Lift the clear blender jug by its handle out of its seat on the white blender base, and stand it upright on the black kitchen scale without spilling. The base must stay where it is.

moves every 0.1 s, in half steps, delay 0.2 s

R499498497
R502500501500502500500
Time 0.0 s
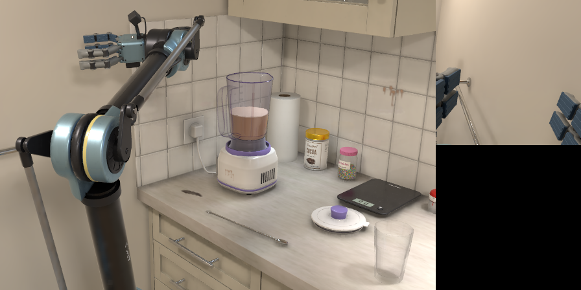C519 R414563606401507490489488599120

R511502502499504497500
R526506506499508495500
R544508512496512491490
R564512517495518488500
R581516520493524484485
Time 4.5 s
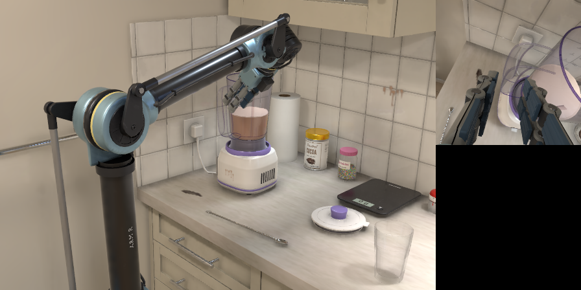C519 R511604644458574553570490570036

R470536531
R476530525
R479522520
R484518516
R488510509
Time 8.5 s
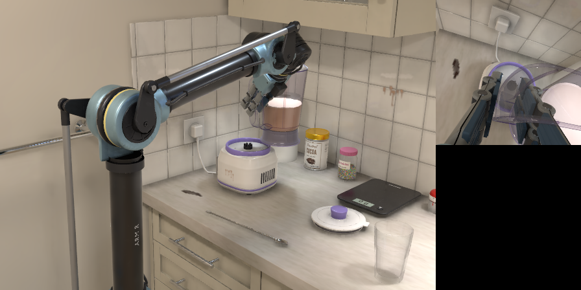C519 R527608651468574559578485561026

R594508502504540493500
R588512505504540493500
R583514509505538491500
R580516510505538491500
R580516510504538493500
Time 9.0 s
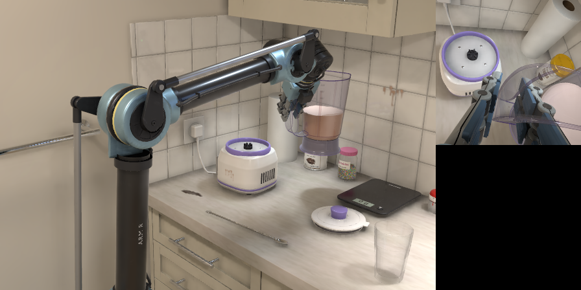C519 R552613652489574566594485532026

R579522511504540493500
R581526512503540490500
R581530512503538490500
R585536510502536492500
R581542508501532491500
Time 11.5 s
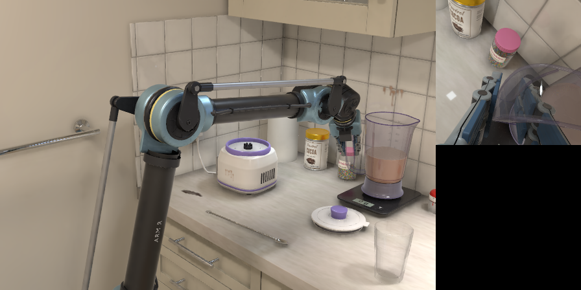C519 R597641656528574561595484475026

R498502496
R498502496
R498500496
R498490496
hold
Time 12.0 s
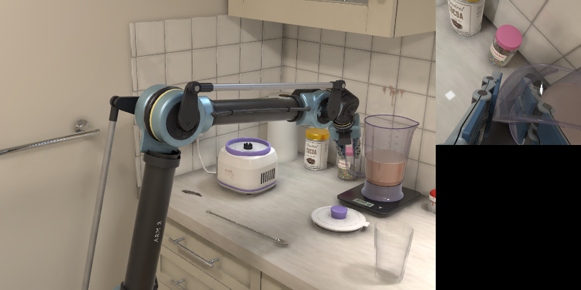C519 R597643656529574561595483475026

hold
hold
hold
hold
R498492496499500495500
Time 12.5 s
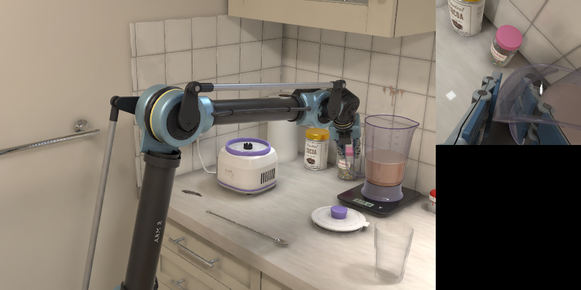C519 R597643656529574561595484475026

R498494496501498498500
R498496496502498501500
R498502499506498510510
R498502499504498509509
hold
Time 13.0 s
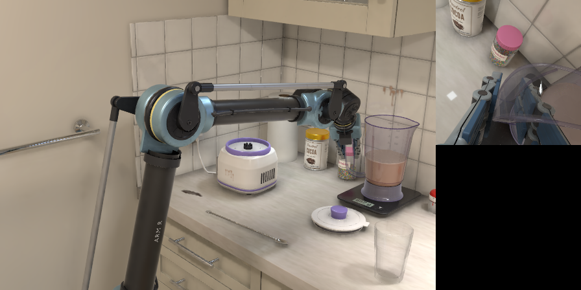C519 R597643656527574562596485475027

hold
hold
R499494495
R496490491
R493484484
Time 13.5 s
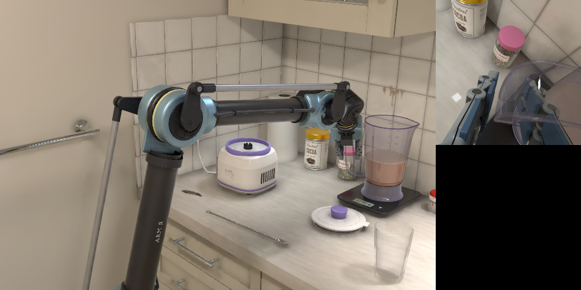C519 R597644656524574563596489476035

R491476476
R487468467
R484460460
R482452452
R479446444
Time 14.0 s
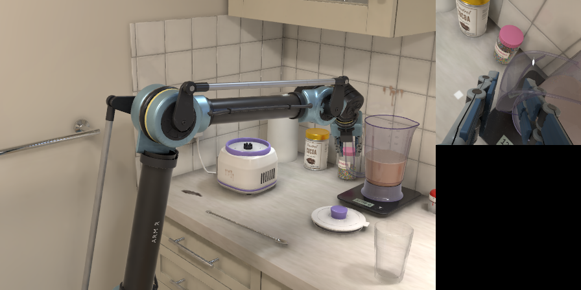C519 R595639651524574563596489476035

R477440440
R477440440
R480446447
R485456454
R488470470
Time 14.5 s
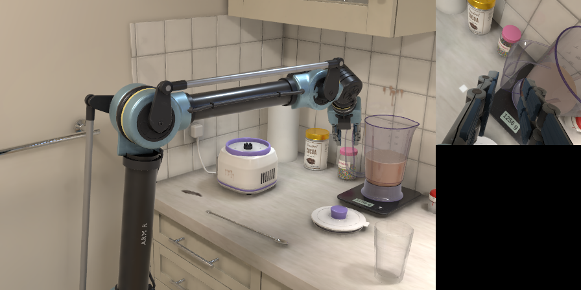C519 R590625637524574563596489476035

R493480480
R496490491
hold
hold
hold
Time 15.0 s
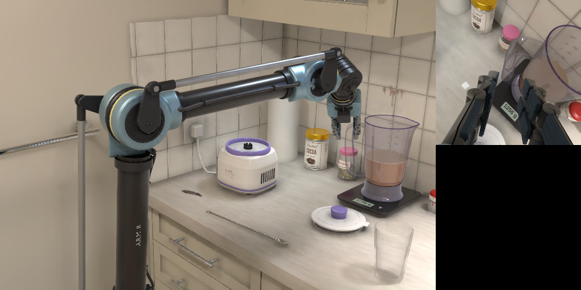C519 R588619631524574563596489476035

hold
hold
hold
hold
hold
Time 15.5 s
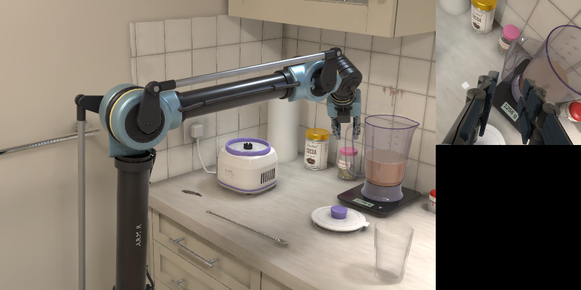C519 R588619631524574563596489476035

hold
hold
hold
hold
hold
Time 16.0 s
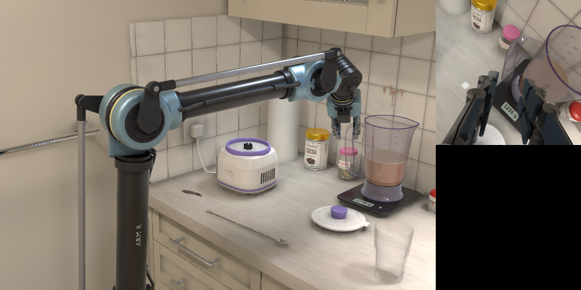C519 R588619631524574563596489476035

hold
hold
hold
hold
hold
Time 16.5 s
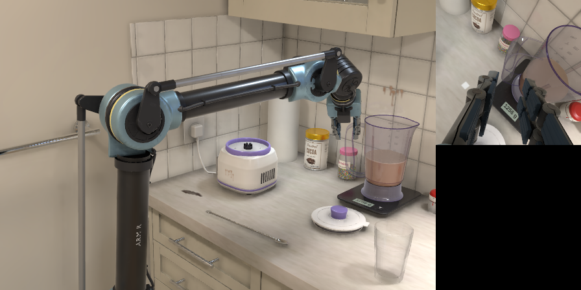C519 R588619631524574563596489476035

done
